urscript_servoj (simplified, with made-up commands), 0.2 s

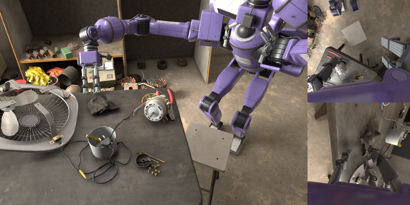R joints 85 92 -25 70 115 -72 52, 779 -427 767, 47 47 -75, 61 44 66, 48. L joints 168 71 -69 106 -48 115 -97, 480 92 1006, 0 0 -100, 0 100 0, 128. Torso joints 106. Camera 1259 302 1433, -58 -46 -67, -62 78 0
right: servoj([1.4773, 1.6123, -0.4286, 1.2292, 2.0041, -1.2487, 0.9017])
right: rq_move(158)
left: servoj([2.9288, 1.2441, -1.1977, 1.8445, -0.8380, 2.0116, -1.6956])
left: rq_move(0)
set_torso([0.106])

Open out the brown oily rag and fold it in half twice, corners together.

right: servoj([1.5889, 1.6028, -0.4844, 1.2402, 1.9077, -1.3463, 1.0336])
right: rq_move(135)
left: servoj([2.9282, 1.2452, -1.1976, 1.8447, -0.8382, 2.0115, -1.6965])
